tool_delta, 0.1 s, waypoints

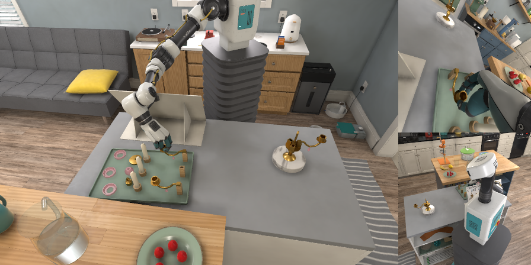R -174 704 681, 0 100 0, 82 0 -57, 19, tips 15 29 124, 24 64 126, 6 63 125, -10 41 61, -21 40 55. Base. Camera 798, -2 68 74, 100 3 0

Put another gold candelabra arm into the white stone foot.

R500500499496505500485t501517495i498489497m500493497r500500497l500500498 B500500500
